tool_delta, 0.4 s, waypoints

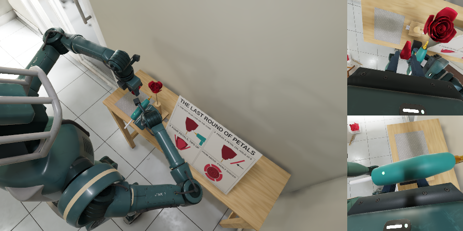R -165 904 474, -36 78 51, 64 -18 74, 44. L -187 784 535, 6 100 6, 77 0 -64, 30. Base. Camera 1062, -1 89 46, 100 1 0

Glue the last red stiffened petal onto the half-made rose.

R517512509487497516498 L514486501498501521499 B500500500
